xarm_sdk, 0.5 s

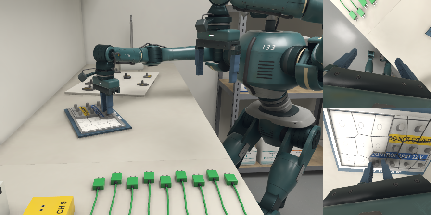R 603 -281 40, 0 -1 -100, 8 -100 1, 24. L 481 129 226, 0 0 -100, 0 -100 0, 110. Base. Camera 1087 655 391, -59 -74 -31, -78 62 0
right.set_servo_cartesian([602.9, -280.7, 40.5, 179.2, -0.1, 4.8])
right.set_gripper_position(186)
left.set_servo_cartesian([480.6, 129.2, 225.7, 180.0, 0.0, 0.0])
left.set_gripper_position(850)
base.move(0.0, 0.0, 0.0)

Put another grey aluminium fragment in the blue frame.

right.set_servo_cartesian([577.0, -302.5, 76.3, 179.3, -1.9, -4.0])
base.move(0.0, 0.1, 0.0)
